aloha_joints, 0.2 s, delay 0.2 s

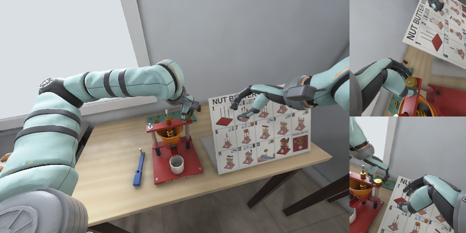R joints 97 57 -56 112 99 -62 78, 490 22 1108, -11 49 -86, 85 49 18, 26, tips 13 20 105, 20 59 105, 6 59 105. L joints 99 77 -65 126 104 -99 104, 487 179 1045, -1 0 -100, -100 2 1, 33, tips 12 -16 105, 18 -62 106, 3 -62 105. Torso joints 193. Base. Head 28 29. Camera 175 42 1324, 66 41 -63, 46 -88 -9
[1.724, 1.344, -1.130, 2.205, 1.821, -1.723, 1.811, 0.41, 0.012, -0.016, 0.105, 0.018, -0.062, 0.106, 0.003, -0.062, 0.105, 1.685, 0.992, -0.982, 1.954, 1.731, -1.078, 1.353, 0.33, 0.013, 0.020, 0.105, 0.020, 0.059, 0.105, 0.006, 0.059, 0.105, 0.193, 0.000, 0.000, 0.000, 0.489, 0.511]

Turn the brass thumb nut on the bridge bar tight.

[1.711, 1.395, -1.116, 2.235, 1.831, -1.705, 1.788, 0.40, 0.012, -0.017, 0.104, 0.017, -0.061, 0.105, 0.003, -0.062, 0.105, 1.686, 0.991, -0.982, 1.954, 1.730, -1.078, 1.355, 0.33, 0.013, 0.020, 0.105, 0.020, 0.059, 0.105, 0.006, 0.058, 0.105, 0.193, 0.000, 0.000, 0.000, 0.488, 0.512]
